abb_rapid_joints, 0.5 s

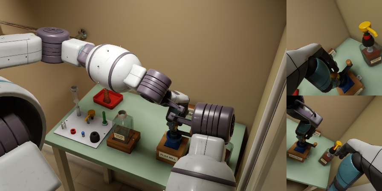R joints 4 48 29 131 53 -91 14, 484 -479 255, 0 0 -100, 100 0 0, 119, tips 21 -14 152, 30 130 154, 6 130 155. L joints 88 -1 -90 94 38 -92 91, 599 -298 183, -1 1 -100, -100 5 1, 17, tips 21 -37 153, 33 -74 155, 9 -75 154. Torso joints 540. Camera -100 -635 918, 65 44 -62, 57 -82 0
T_ROB_R: MoveAbsJ [4.5,48.3,28.8,130.7,53.3,-90.9,14.1], vmax, fine, tool0;
T_ROB_R: g_MoveTo 119.0;
T_ROB_R: Set_thumb [21.3,-13.5,151.9];
T_ROB_R: Set_index [30.0,129.6,153.6];
T_ROB_R: Set_middle [5.7,130.2,154.5];
T_ROB_L: MoveAbsJ [88.1,-0.5,-90.3,94.4,38.4,-92.1,90.5], vmax, fine, tool0;
T_ROB_L: g_MoveTo 17.5;
T_ROB_L: Set_thumb [21.4,-36.9,152.8];
T_ROB_L: Set_index [33.2,-74.1,154.7];
T_ROB_L: Set_middle [8.5,-75.4,154.1];
Set_torso [540.1];

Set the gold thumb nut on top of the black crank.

T_ROB_R: MoveAbsJ [4.4,48.3,28.8,130.7,53.3,-90.9,14.1], vmax, fine, tool0;
T_ROB_L: MoveAbsJ [87.7,-0.5,-90.4,93.6,38.0,-91.3,90.1], vmax, fine, tool0;
T_ROB_L: g_MoveTo 2.4;
T_ROB_L: Set_thumb [23.4,-56.4,146.9];
T_ROB_L: Set_index [31.8,-63.0,150.8];
T_ROB_L: Set_middle [7.9,-65.4,149.9];
